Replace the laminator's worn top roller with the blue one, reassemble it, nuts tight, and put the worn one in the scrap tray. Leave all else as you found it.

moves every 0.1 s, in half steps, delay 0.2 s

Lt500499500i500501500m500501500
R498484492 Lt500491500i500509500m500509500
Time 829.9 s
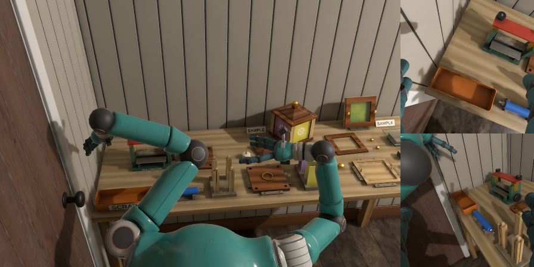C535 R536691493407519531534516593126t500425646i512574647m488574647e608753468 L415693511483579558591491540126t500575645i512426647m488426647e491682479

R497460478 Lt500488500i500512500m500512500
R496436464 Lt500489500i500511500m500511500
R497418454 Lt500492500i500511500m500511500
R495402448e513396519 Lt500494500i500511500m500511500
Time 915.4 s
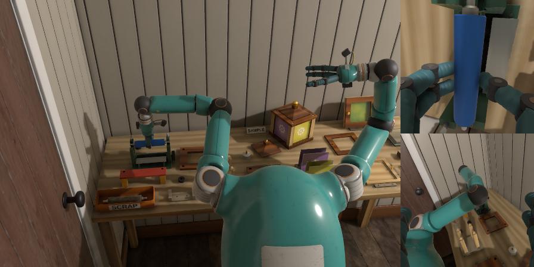C535 R591646534404519522525516596126t500425646i512574647m488574647e669703543 L440745576498597525508525403023t500520644i512480646m488480646e516693558

L500528500
L500520498
hold
L500502500
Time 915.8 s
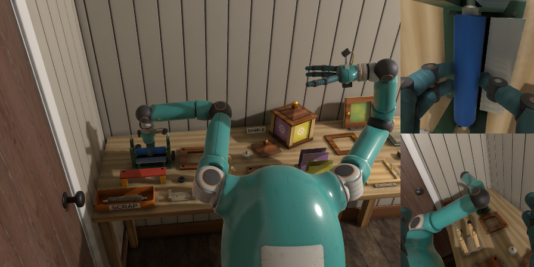C535 R591646533404519522525516596126t500425646i512574647m488574647e669703543 L440752576498597525507525403023t500520644i512480646m488480646e516695559

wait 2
Lt500484494i500514495m500514495
L500500500t500501500i500501500m500501500
Lt500501500i500499500m500499500
L500496500t500502500i500497500m500497500
L500480500t500503500i500497500m500497500
L500462498498500500500t500508500i500492500m500492500
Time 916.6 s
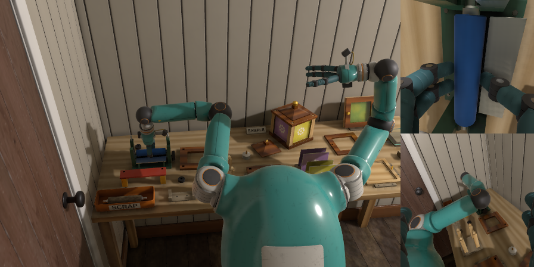C535 R591646533404519522525516596126t500425646i512574647m488574647e669703543 L440753576498597525507525403028t500523645i512477646m488477646e516696559

L497456484496500500500t500517500i500485500m500484500
L492460462492500500500t500523500i500478500m500478500
L488476429486498499500t500523500i500477500m500477500
L483492405482498499500e480488499
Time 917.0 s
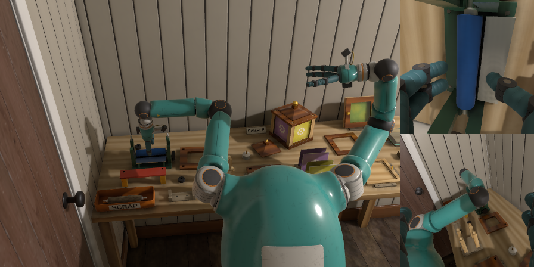C535 R591646533404519522525516596126t500425646i512574647m488574647e669703543 L439745572498598521507522403058t500538645i512463647m488463646e515691558

L482500399480500497500t500508500e472490500
L481502403480500497500m500497500e470490500
L486502425484500499500e476496501
L491500451488500499500
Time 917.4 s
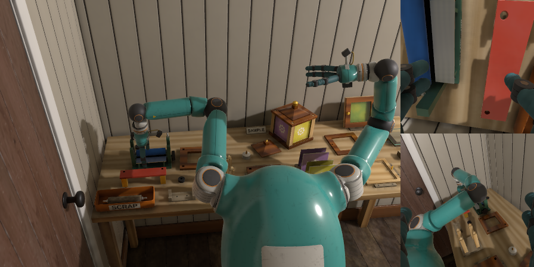C535 R591646533404519522525516596126t500425646i512574647m488574647e669703543 L436744553499600510508510401088t500553645i512448647m488448646e511689558

L495500478
L498500494
hold
hold
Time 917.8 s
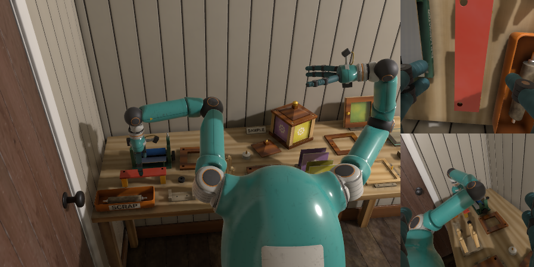C535 R591646533404519522525516596126t500425646i512574647m488574647e669703543 L434744544500600503508503400089t500554645i512447646m488447647e507689558

L502518498t500493500i500504500m500504500
L504536498t500486500i500512500m500512500
L504544498i500512500m500512500
L502542500t500493500i500512500m500512500
L502532500t500497500i500512500m500512500
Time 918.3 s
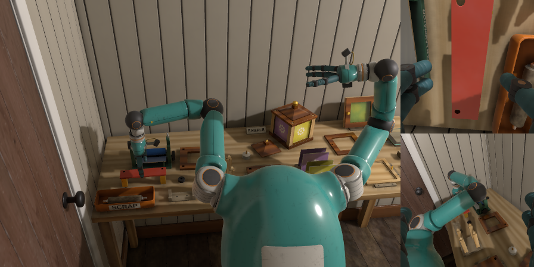C535 R591646533404519522525516596126t500425646i512574647m488574647e669703543 L435750543500600503508503400069t500543645i512457646m488456647e508692559

L500522500t500498500i500512500m500512500
Lt500491500i500512500m500512500
Lt500488500i500505500m500505500
Lt500489500i500501500m500501500
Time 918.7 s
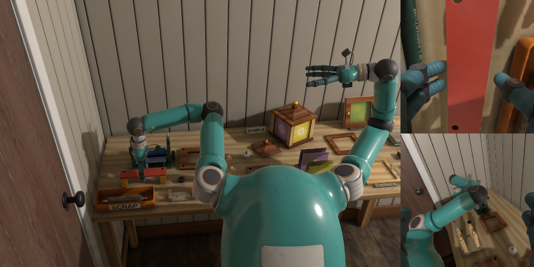C535 R591646533404519522525516596126t500425646i512574647m488574647e669703543 L435755543500600503508503400054t500539645i512468647m488468647e508695560

Lt500496499i500506499m500506499
Lt500485495i500517496m500517496
Lt500474489i500526491m500526491
L500486502t500475490i500522492m500522492
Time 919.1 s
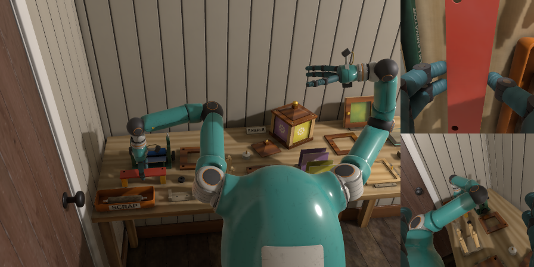C535 R591646533404519522525516596126t500425646i512574647m488574647e669703543 L435755543500600503508503400041t500531645i512472647m488472647e508695560

L502460504t500473490i500524492m500524492
L505430522i500522493m500522493
L509406553t500473491
L510398575t500474491m500522494
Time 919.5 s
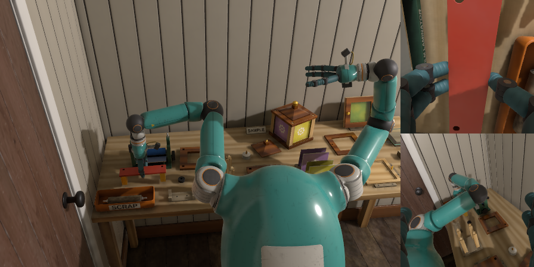C535 R591646533404519522525516596126t500425646i512574647m488574647e669703543 L435748545500600503508503400040t500531645i512474646m488474646e509692559

L511400585
L513408589e501468486
L513418593t500475492i500521494m500521493e493470488
L513440585t500476492i500520494m500520493e488482493
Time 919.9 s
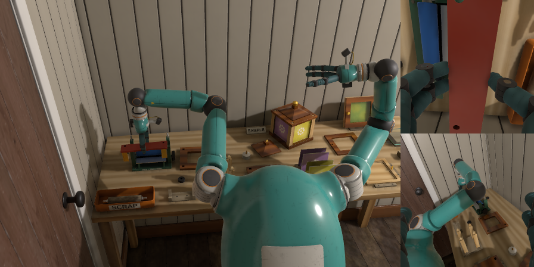C535 R591646534404519522525516596126t500425646i512574647m488574647e669703543 L438727563500600502508502400040t500531645i512474646m488474647e511685556

L510472569t500477493m500520494e488496499
L507502546i500519495m500519494e498506502
L503518522t500478493
L502516506i500518495
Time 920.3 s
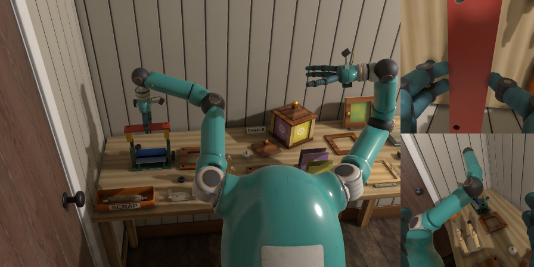C535 R591646534404519522525516596126t500425646i512574647m488574647e669703543 L440720577500600502508502400040t500531645i512474646m488474647e509683555

L500508500t500479494m500518495
hold
hold
Lt500480494i500517495m500517495
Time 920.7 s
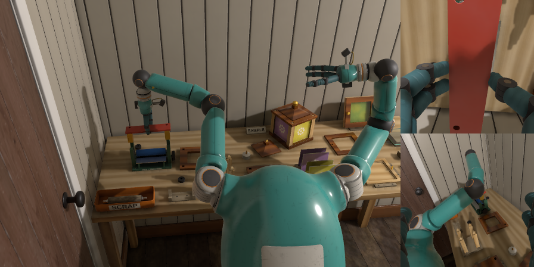C535 R591646534404519522525516596126t500425646i512574647m488574647e669703543 L440724579500600503508503400040t500531645i512474647m488474647e509685556

Li500516495m500516495
hold
L502496498t500481494
hold
hold
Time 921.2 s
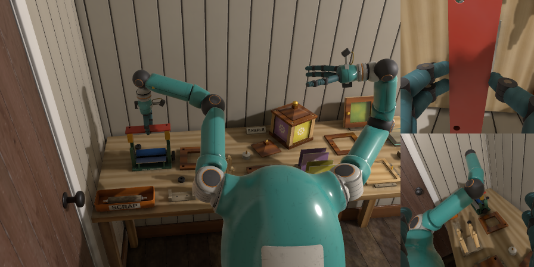C535 R591646534404519522525516596126t500425646i512574647m488574647e669703543 L440724579500600503508503400040t500531645i512474647m488474647e509685556

hold
L500512502
L500528506t500480494
L500534504
L500526500500500502500
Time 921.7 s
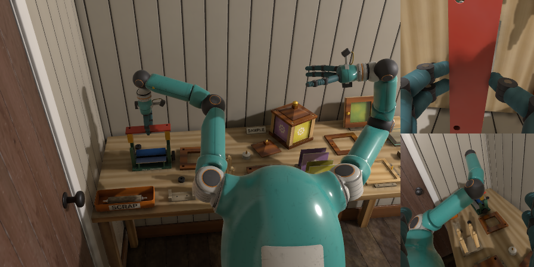C535 R591646533404519522525516596126t500425646i512574647m488574647e669703543 L440725579500600503508503400040t500532645i512474647m488474647e509686556

L500514500
hold
hold
hold
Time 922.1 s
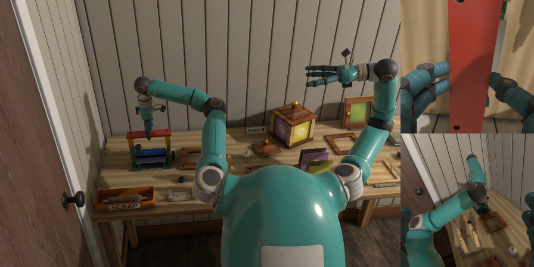C535 R591646534404519522525516596126t500425646i512574647m488574647e669703543 L440731580499600503508503400040t500532645i512474647m488474647e510690558

L500508500
L500518498
L502522500
L502522500
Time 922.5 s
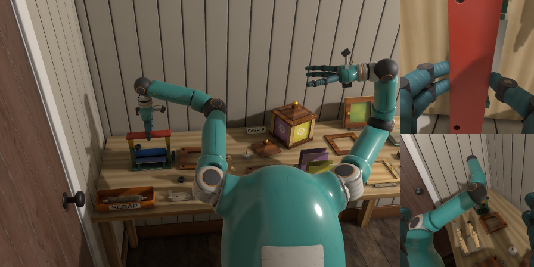C535 R591646533404519522525516596126t500425646i512574647m488574647e669703543 L440733580499600503508503400040t500532645i512474647m488474647e511691558

L500520500
L500516500
L500508500
hold
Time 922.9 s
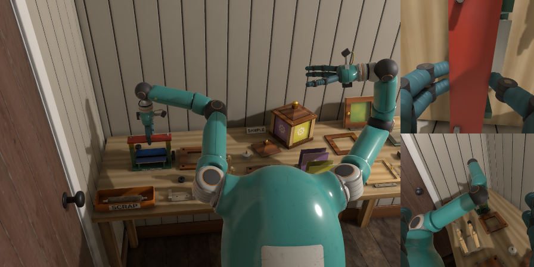C535 R591646534404519522525516596126t500425646i512574647m488574647e669703543 L440738580499600503508503400040t500532645i512474647m488474647e512694559

hold
L500498500t500485496i500512497m500512497
Lt500495499i500504499m500504499
Lt500501500i500499500m500499500
L500492500500498500500t500502500i500498500m500498500
L500474498500484498500t500503500i500497500m500497500e496480494
L498456502500466498500t500503500i500496500m500496500
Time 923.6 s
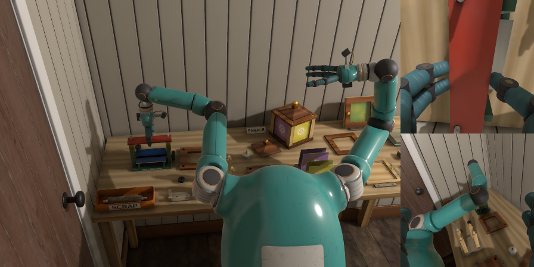C535 R591646534404519522525516596126t500425646i512574647m488574647e669703543 L440738580499600503509503400044t500534645i512473647m488473647e511694559

L485448519500446498500t500511500i500486500m500486500e470470492
L468452538500428498500t500512500i500484500m500484500e446464491
L449474559498418498500t500508500e420486496
L438498575498414498500e396512500
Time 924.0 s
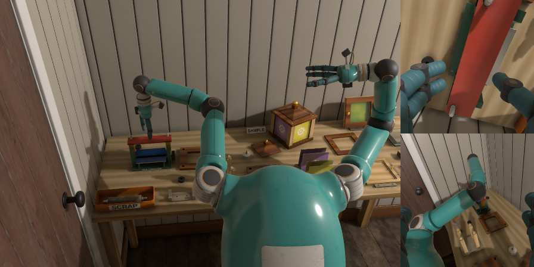C535 R591646533404519522525516596126t500425646i512574647m488574647e669703543 L437728584499600502545502411065t500543646i512461647m488461647e505687557

L440538571500410498500e404536505
L453576555500404498500e430552506
L468596540500408498500
L478600529502420500500
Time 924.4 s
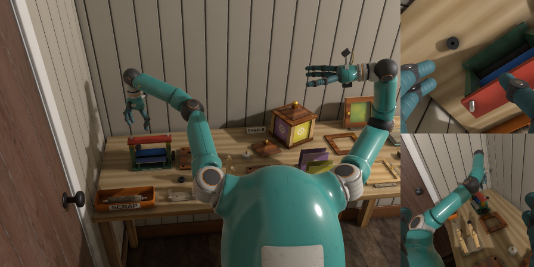C535 R591646533404519522525516596126t500425646i512574647m488574647e669703543 L426732597500600500587500450074t500546645i512455647m488455647e489690557

L487582517502438500500
L491556512502458500500
L496528506502478500500
L498510502500492500500
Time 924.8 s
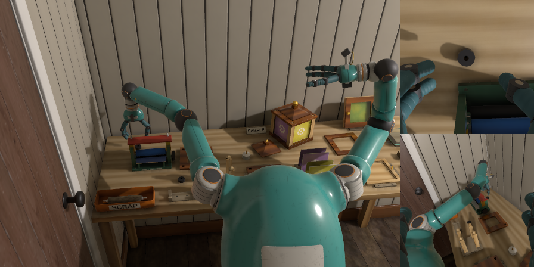C535 R591646534404519522525516596126t500425646i512574647m488574647e669703543 L422751602500600500600500502074t500546645i512455647m488455647e482703559

L500502500
hold
Lt500498500i500501500m500501500
L502512502t500490500i500510500m500510500
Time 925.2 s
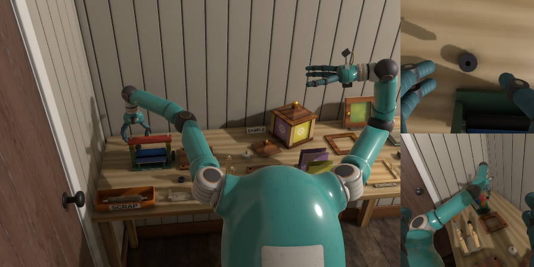C535 R591646533404519522525516596126t500425646i512574647m488574647e669703543 L421754602500600500600500508074t500546645i512455647m488455647e481705560

L506532502t500488500i500512500m500511500
L506546502t500488500i500512500m500512500e516518505
L502548500t500488500i500512500m500512500
L500538500t500488500i500513500m500513500
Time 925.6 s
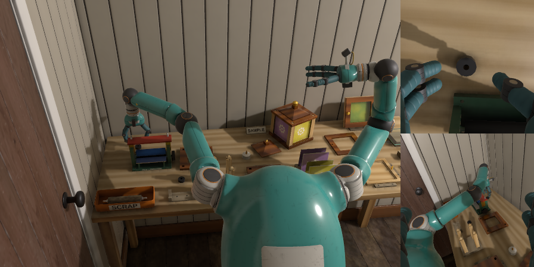C535 R591646533404519522525516596126t500425646i512574647m488574647e669703543 L422758603500600500600500508056t500536646i512464647m488464647e482707560

L500528500t500488500i500513500m500513500
L500514500t500494500i500506500m500506500
Lt500493498i500506498m500506498
Lt500495500i500505500m500506500
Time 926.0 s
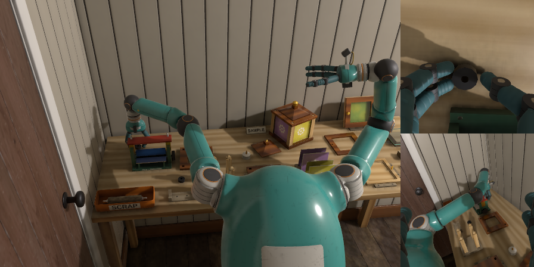C535 R591646533404519522525516596126t500425646i512574647m488574647e669703543 L422766603500600500600500508026t500522646i512479647m488479647e484711561

L500500500t500494498i500506498m500506498
Lt500487495i500510497m500512496
Lt500479490i500516494m500517493
hold
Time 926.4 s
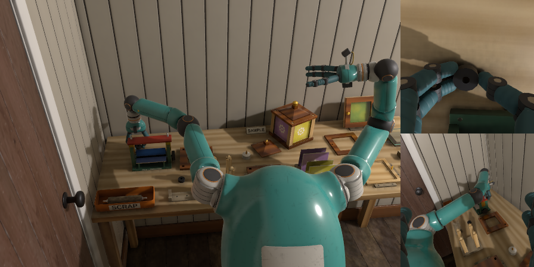C535 R591646533404519522525516596126t500425646i512574647m488574647e669703543 L422766603500600500600500508021t500519645i512482646m488481647e484712561

L500490500500486500500m500517493
L500474500500468500500m500517494
L500454498500446500500t500481492
L500438494500424500500
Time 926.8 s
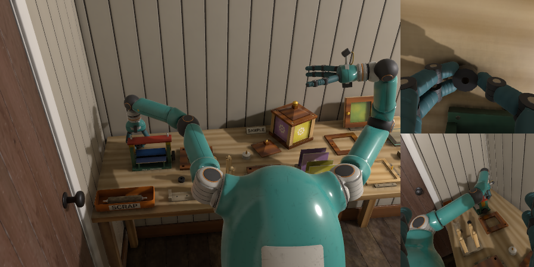C535 R591646534404519522525516596126t500425646i512574647m488574647e669703543 L422764603500600500598500519019t500518644i512483646m488481646e484710561

L498428492500410500500e497458490
L499422488502402500500
L499418486502396498500
L499420486500396498500
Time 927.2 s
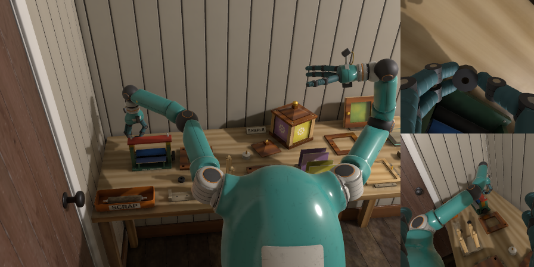C535 R591646533404519522525516596126t500425646i512574647m488574647e669703543 L422751602500600500574500567019t500518644i512483646m488481646e483705560

L499424486500396498500e485458485
L497428480500396500500e489456485
L496440468500396500500e501468490
L495458452500396498500e519468491
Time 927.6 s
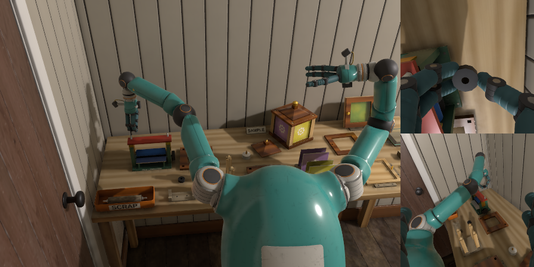C535 R591646534404519521525516596126t500425646i512574647m488574647e669703543 L422734598500600500505500600019t500518644i512483646m488481646e481696557

L495476442500404498500e526476497
L495488440500414498500e526488501
L495496450498434500500e518498503
L496500464498454500500
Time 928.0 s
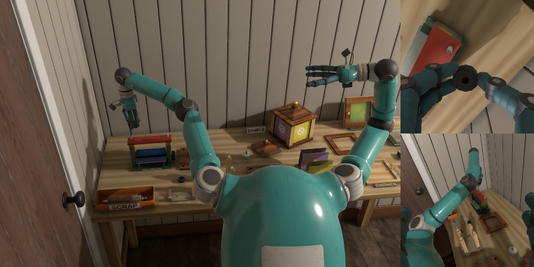C535 R591646533404519522525516596126t500425646i512574647m488574647e669703543 L421725588500600500437500577019t500518644i512483646m488481646e483689556

L497500480500476500500
L498500492500492500500
L500500500
L500500502498500500500
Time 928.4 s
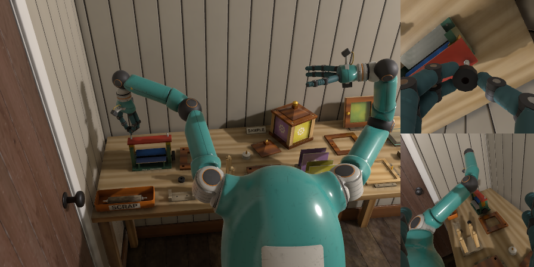C535 R591646533404519522525516596126t500425646i512574647m488574647e669703543 L420725581500600501417500555019t500518644i512483646m488481646e486689556

hold
hold
L500514500
L500530500
